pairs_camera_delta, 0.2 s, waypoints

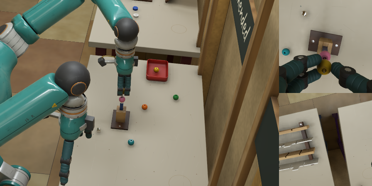R -154 145 1088, -8 74 67, 22 -64 74, 126, tips 0 -75 146, 12 74 147, -12 74 147. L -55 -13 1520, -7 74 66, -7 -67 74, 11, tips 0 15 145, 12 -13 146, -12 -13 146. Base. Camera 1150, 8 -74 -66

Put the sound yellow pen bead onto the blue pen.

L: position x=+0 y=+4 z=+4 grip=-11 thumb thumb_x=+0 thumb_y=-7 thumb_z=-3 index index_x=+0 index_y=+5 index_z=-2 middle middle_x=+0 middle_y=+6 middle_z=-2
